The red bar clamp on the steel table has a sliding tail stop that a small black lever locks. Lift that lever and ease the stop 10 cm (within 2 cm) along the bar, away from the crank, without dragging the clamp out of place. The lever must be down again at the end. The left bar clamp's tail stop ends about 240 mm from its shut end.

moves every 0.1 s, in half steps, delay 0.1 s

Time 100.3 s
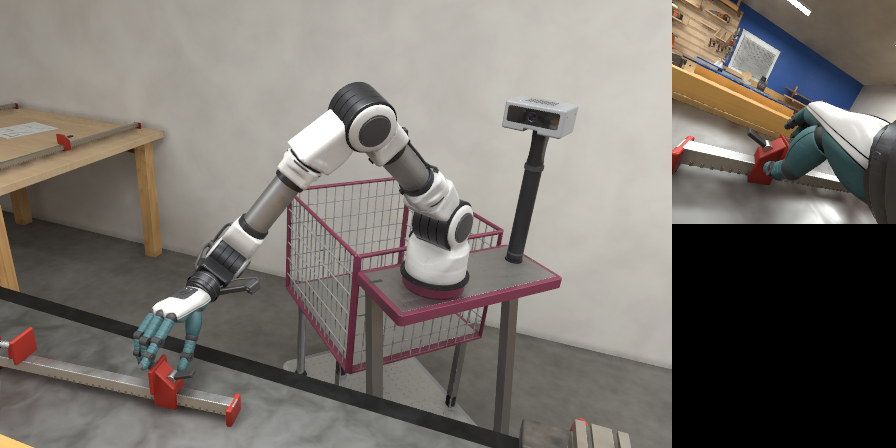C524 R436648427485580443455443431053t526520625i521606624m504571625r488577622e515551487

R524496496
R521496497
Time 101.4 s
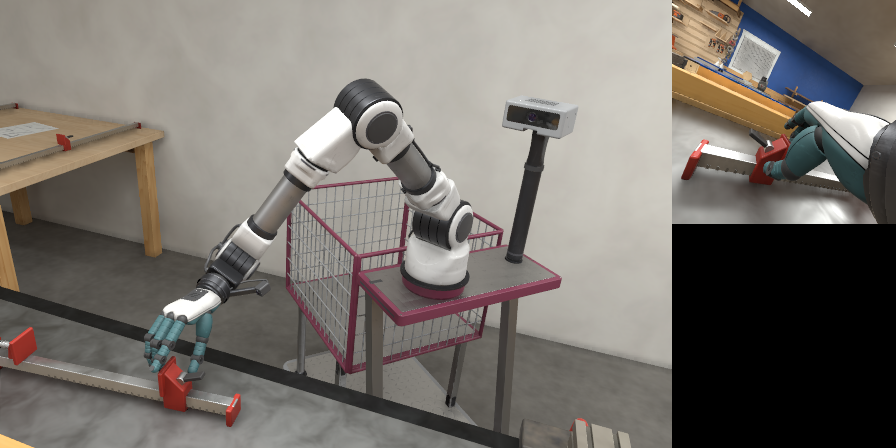C524 R441648426485580443455443432054t526520625i521606624m504572625r488577622e517550487

R527496497
R525496497m502498501
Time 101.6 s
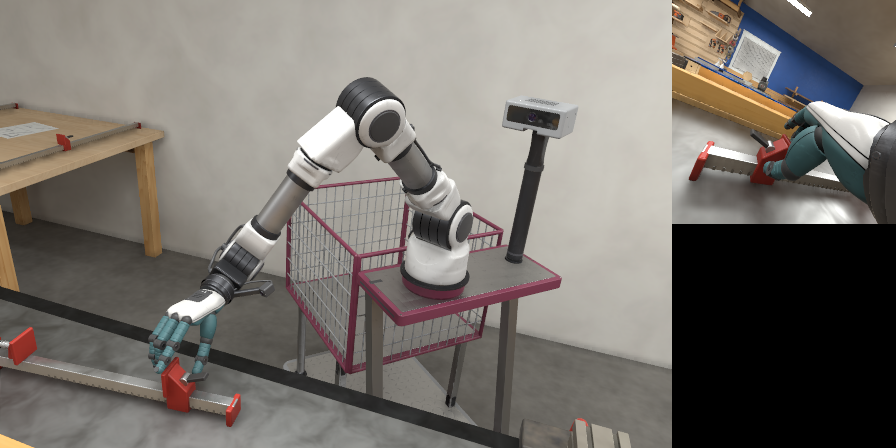C524 R443648426485580443455443432054t526520625i521606624m502572625r488577622e518549487

R519496498m503497501
R511494500m505496501
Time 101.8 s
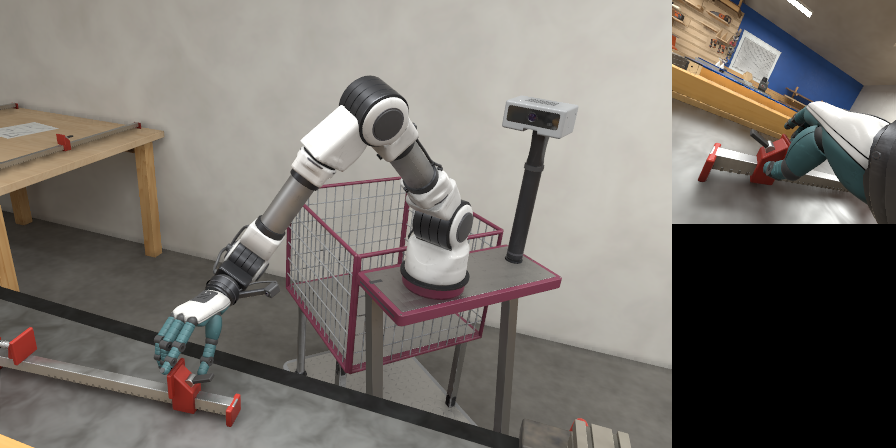C524 R445648425485580442455443432054t526520625i521606624m503572625r488577622e520548487

R504490500m504496500
R499482503
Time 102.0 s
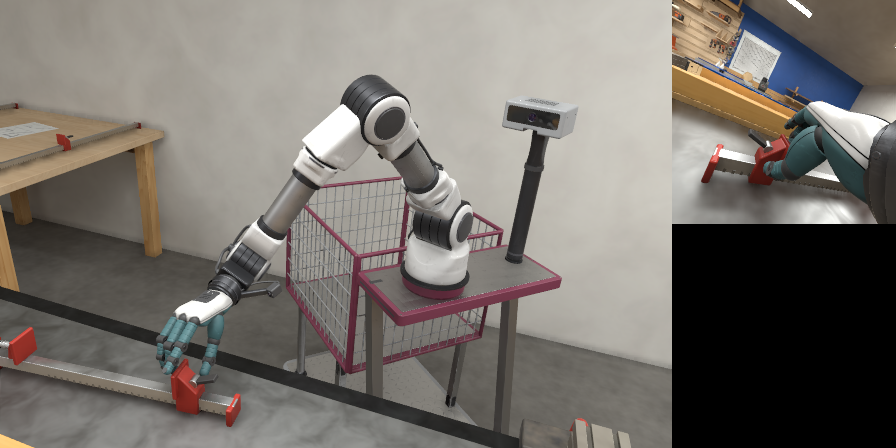C524 R446648425485580443455443432053t526520625i521606624m506570626r488577622e520548487

R497470503m499499499
R505466502m496502498
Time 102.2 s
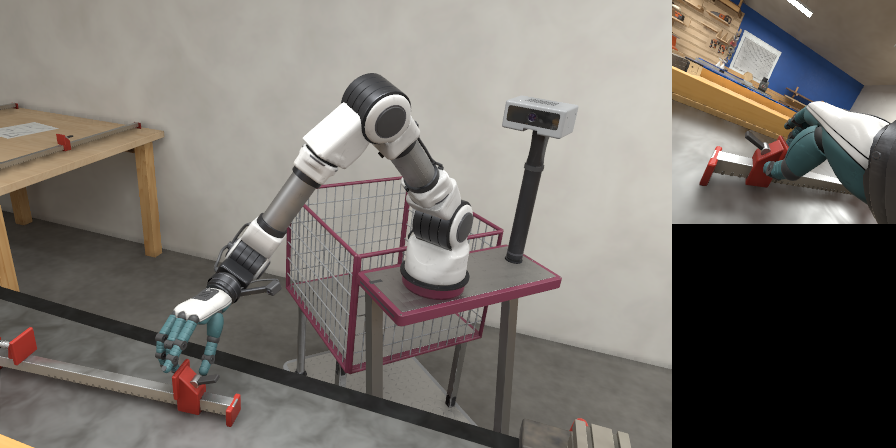C524 R446646425485581443455443431052t526520625i521606624m507569626r488577622e521547487

R520472500m495504498
R539482493m498503500
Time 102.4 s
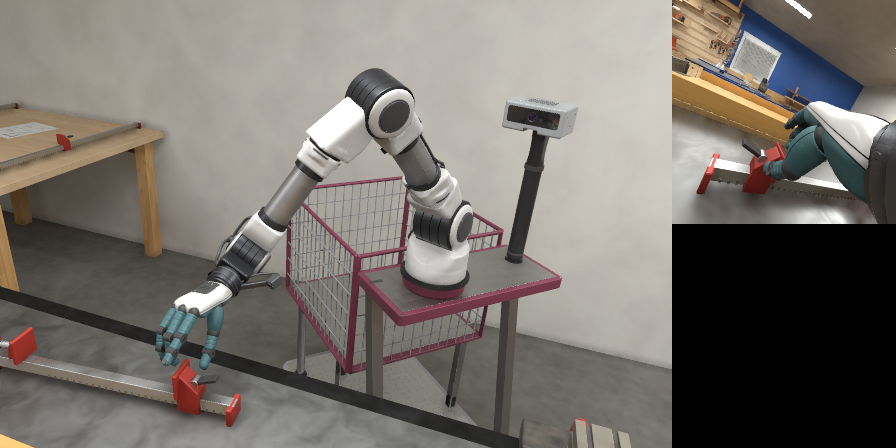C524 R447643425485580443455443431053t526520625i521606624m504570625r488577622e522545489

R557490490m500501501
R563498489m501500501
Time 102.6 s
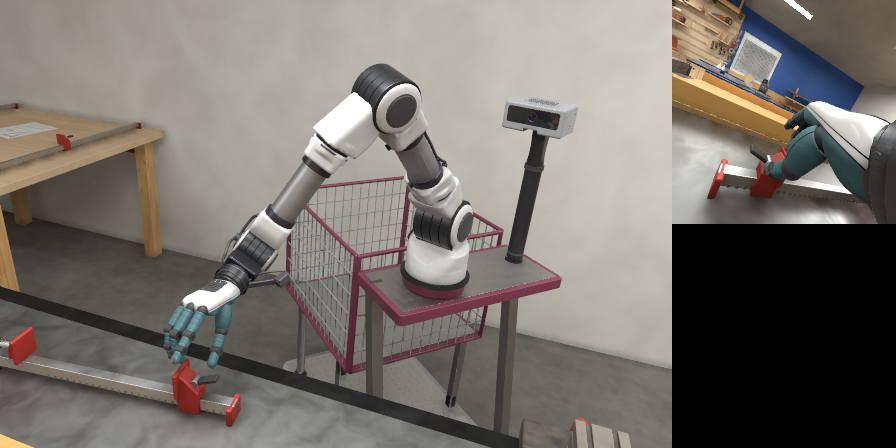C524 R451642424485580443455443431054t526520625i521606624m503572625r488577622e525543489

R558504492
R543506494
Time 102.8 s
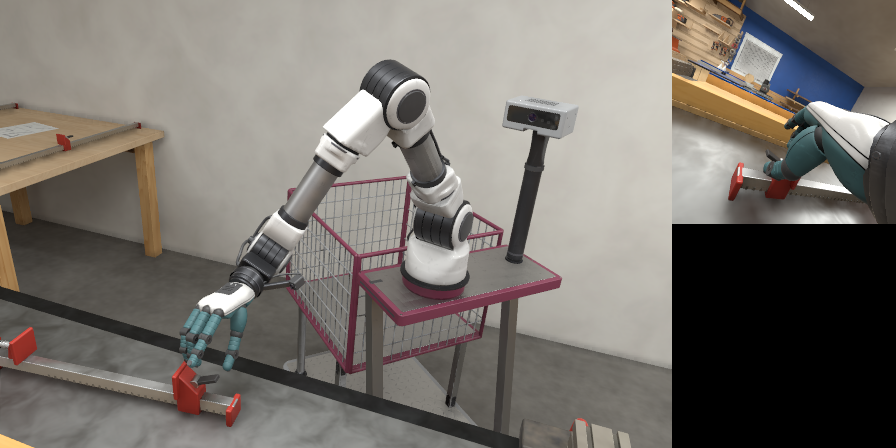C524 R458642422485580443455443431054t526520625i521606624m503572625r488577622e529541489

R529502496
R514500498
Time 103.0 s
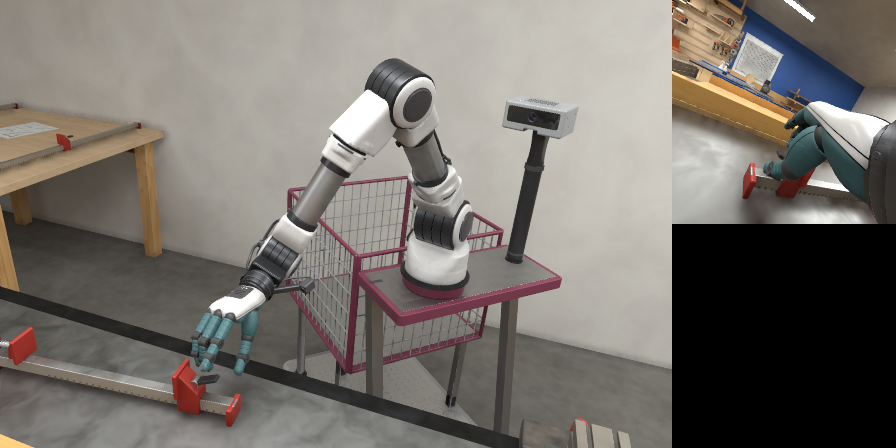C524 R462643421485580443455443432054t526520625i521606624m504572625r488577622e531540489

R507498501
hold
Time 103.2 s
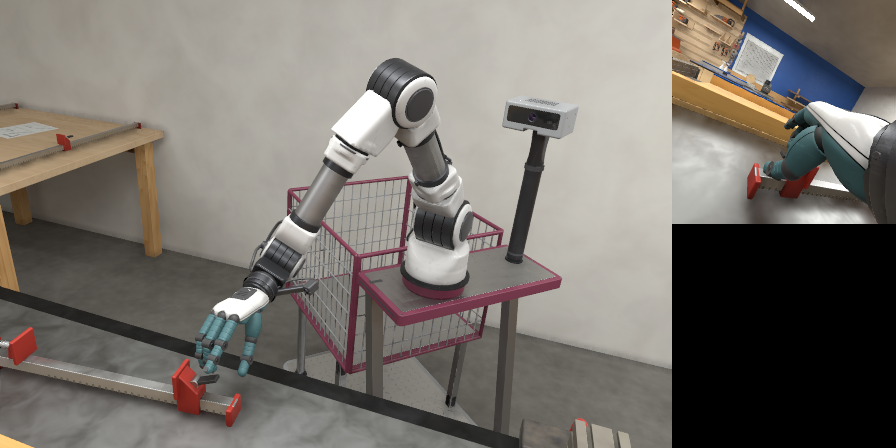C524 R463643421485580443455443431054t526520625i521606624m504572625r488577622e531540489

hold
hold
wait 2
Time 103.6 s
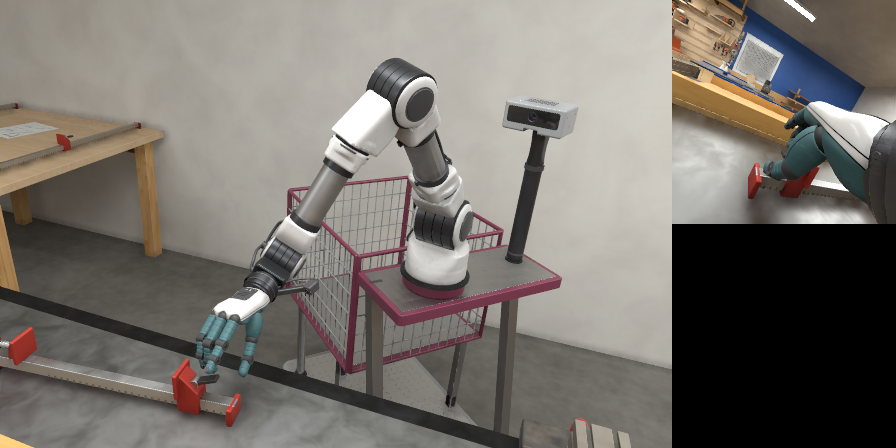C524 R463643421485580443455443431054t526520625i521606624m504572625r488577622e532540489

R499498503
hold
hold
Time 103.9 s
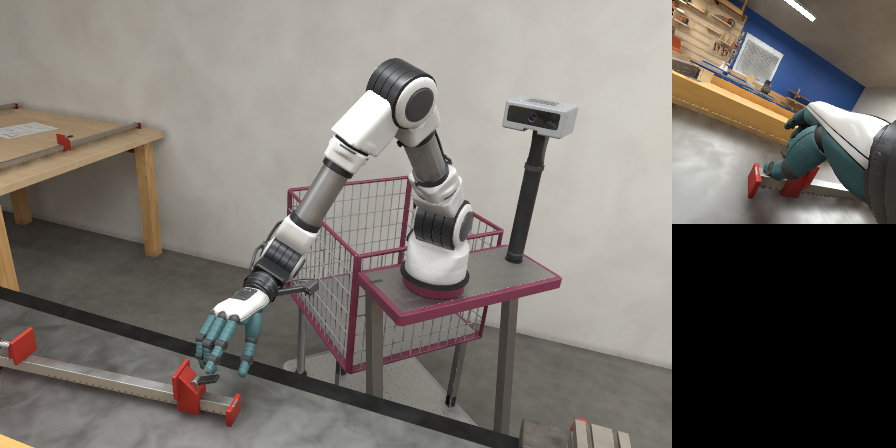C524 R463644421485580443455443431054t526520625i521606624m504572625r488577622e531540489

R501496502
hold
R503496501
R511500500
R520502500499500498500
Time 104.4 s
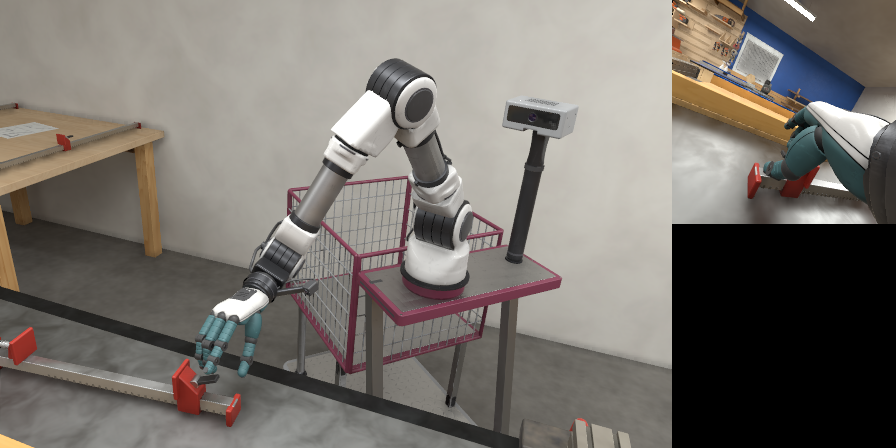C524 R463644421485580443455443431054t526520625i521606624m504572625r488577622e531540488

R522504499
R519504498499500498500
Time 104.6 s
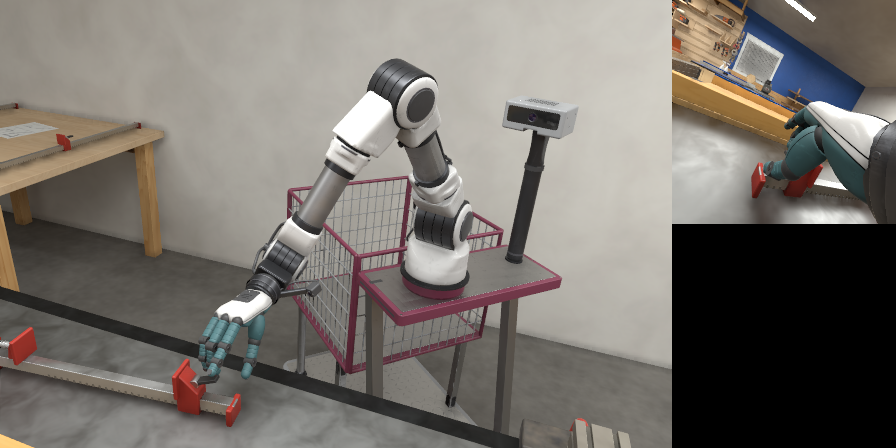C524 R465644421486580442455443431054t526520625i521606624m504572625r488577622e532540488

R511504500
R505504502
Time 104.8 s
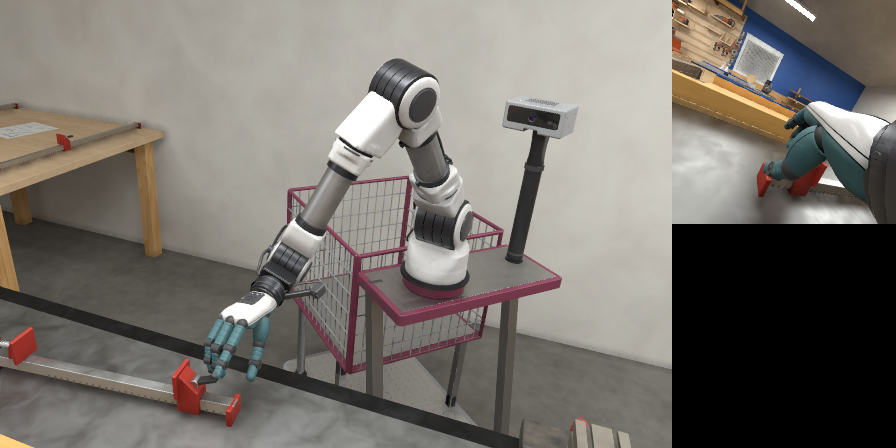C524 R467645420486580442455443432054t526520625i521606624m504572625r488577622e533540488

R503510503
R503518503
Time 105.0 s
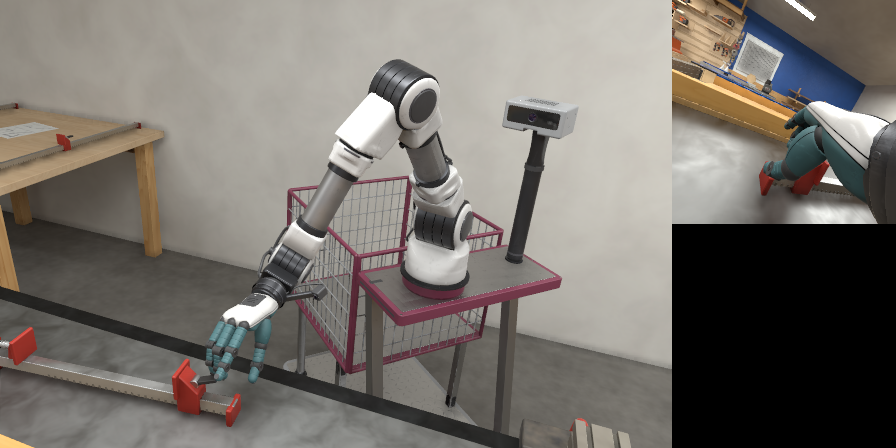C524 R468646420486580442454443432054t526520625i521606624m504572625r488577622e532540487

R504526505r499499500
R506536504r499495500
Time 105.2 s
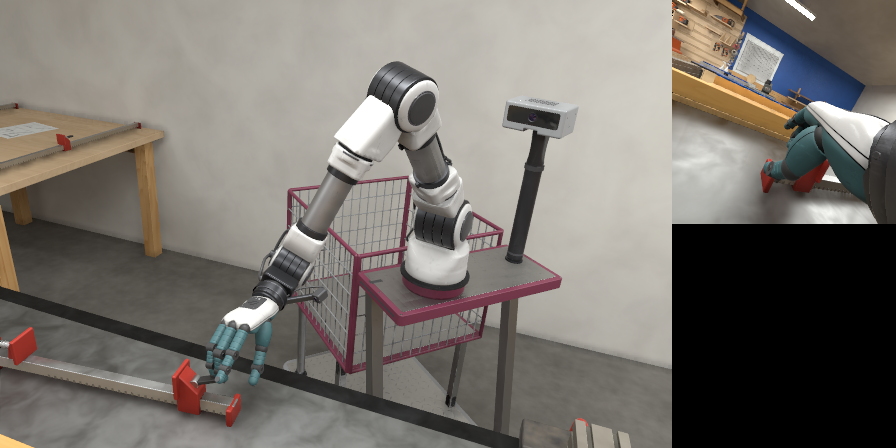C524 R468647420486580442455443432054t526520625i521606624m504572625r488580622e532542486

R507542506r499489500e487530471
R506542508r499486499
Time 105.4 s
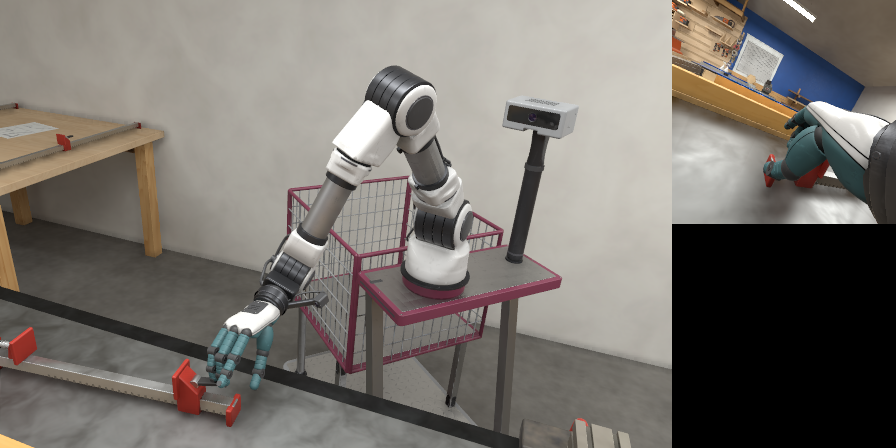C524 R468650420485580441455442432054t526520625i521606624m504572625r488583622e530543484

R502534505
hold
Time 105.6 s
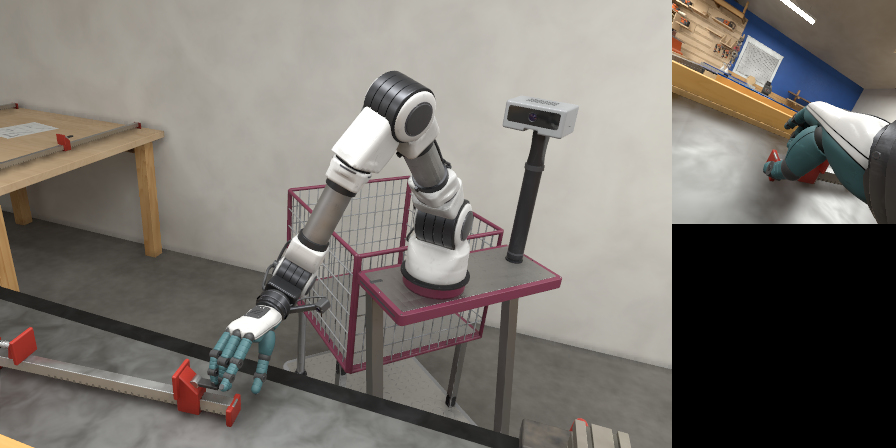C524 R469652421484579441456440433054t526520625i521606624m504572625r488588621e530545482

hold
hold
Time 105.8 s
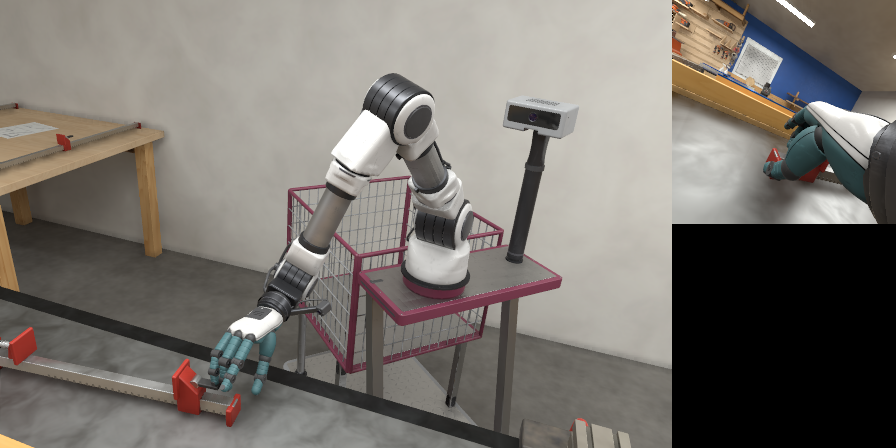C524 R469653421483578440457439433054t526520625i521606624m504572625r488589621e530546481

R501502502t489480499i500491501m500521500r499505501
R501478506t489479499i500492501r499507501
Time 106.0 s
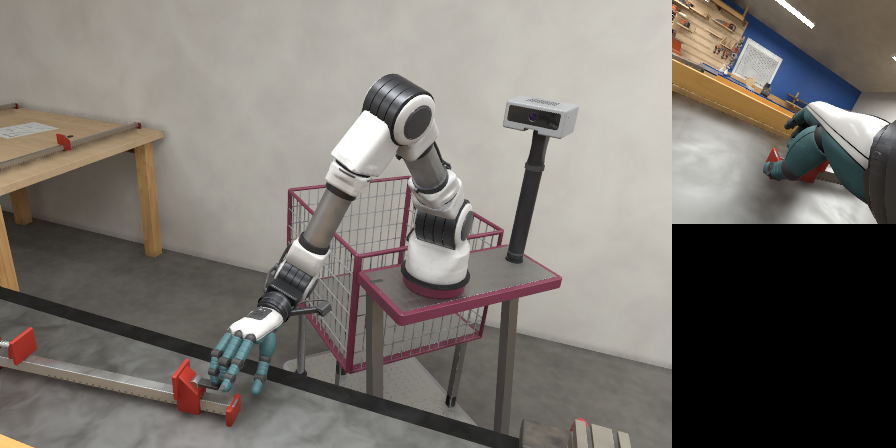C524 R469653421482578440457439433054t526520625i521606624m504572625r488589621e530546481

R503450516i500492500m500518500r499508500
R506424528i500496500
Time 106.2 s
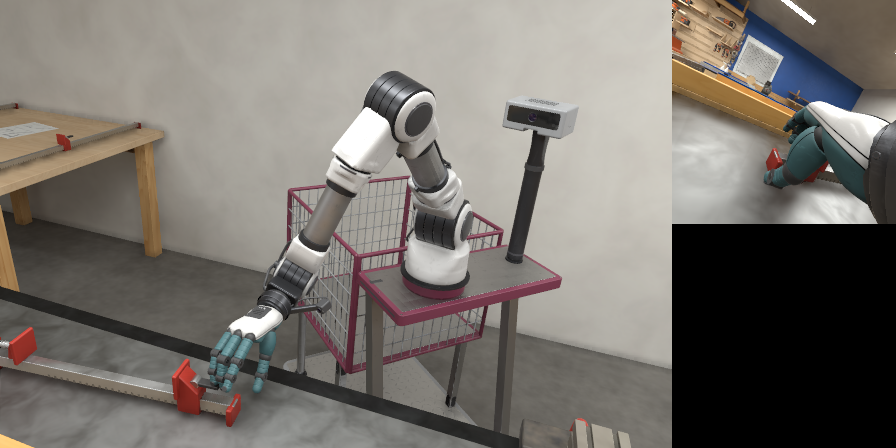C524 R469652421484580442456441432073t517505625i521598625m504588626r488592622e531544483

R512418541r500500499
R511426550r500499500
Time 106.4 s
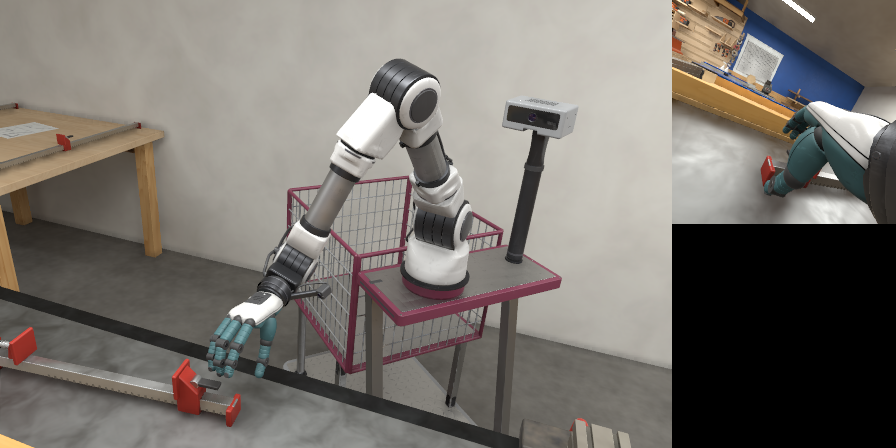C524 R469644424486580442455443432080t515500624i521595625m503594626r487596622e534538489

R513434558
R514442560
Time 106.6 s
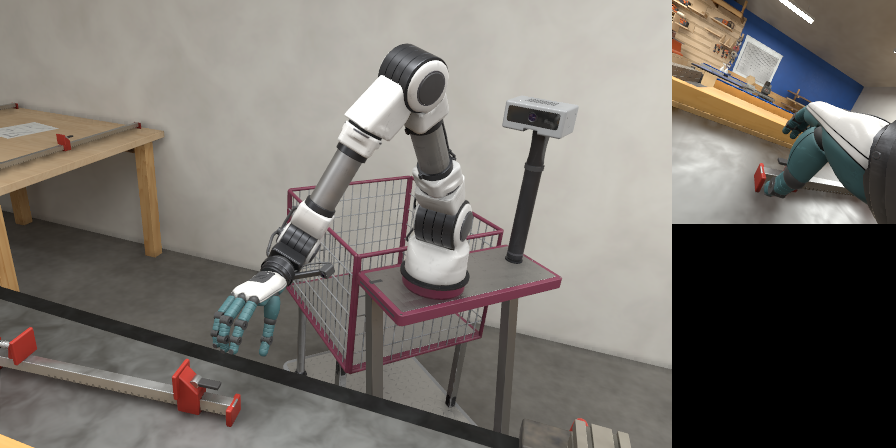C524 R471637429486580442454443432080t515499624i521594625m503594626r487595621e538533497

R511458550
R506478532
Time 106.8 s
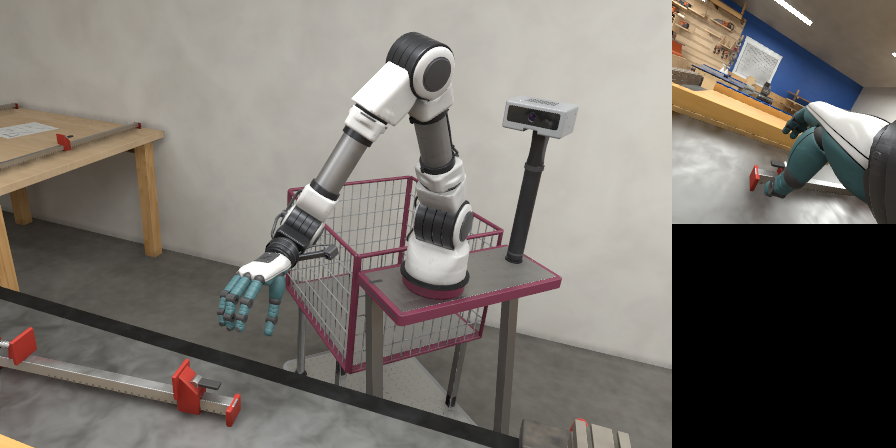C524 R472630435486580442454443432080t515499624i521594625m503594626r487595622e541528504

R503488516
hold
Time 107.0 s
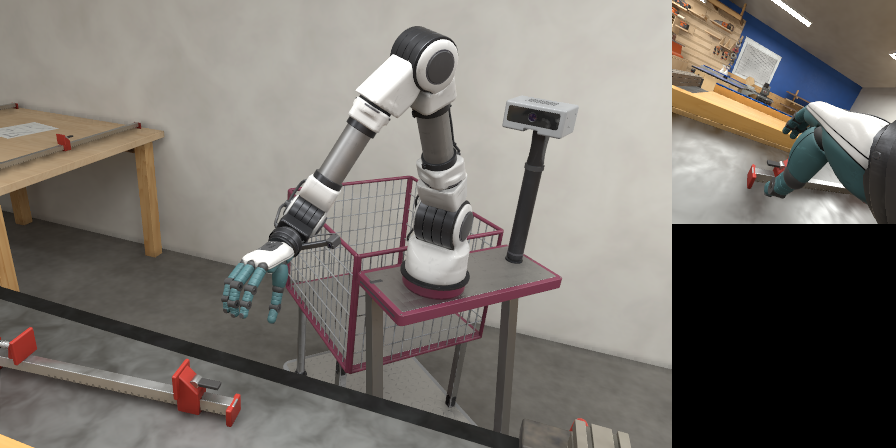C524 R473628439486580442454443432080t515499624i521594625m503594626r487595622e543527508

hold
hold
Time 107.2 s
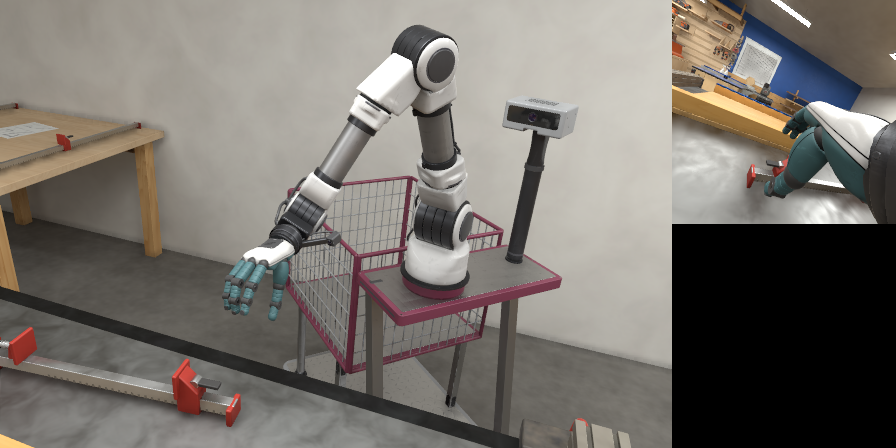C524 R473628439486580442454443432080t515499624i521594625m503594626r487595622e543526508

hold
hold
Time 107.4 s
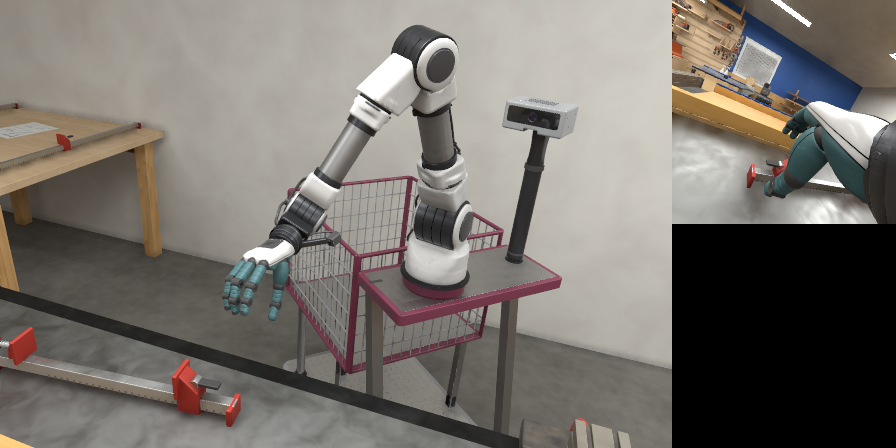C524 R473628439486580442454443432080t515499624i521594625m503594626r487595622e543526508

hold
hold
